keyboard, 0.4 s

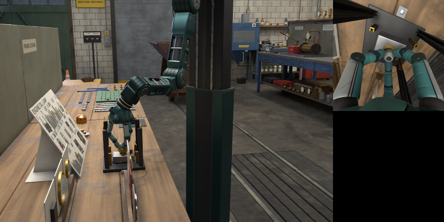R -181 434 1255, 0 100 0, 100 0 -1, 20, tips 0 -18 152, 16 9 152, -16 9 152. Base. Camera 517, 0 23 97, 100 1 0

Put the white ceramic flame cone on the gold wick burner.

> z10 thumb 0 -5 0 index 5 4 1 middle -5 2 0
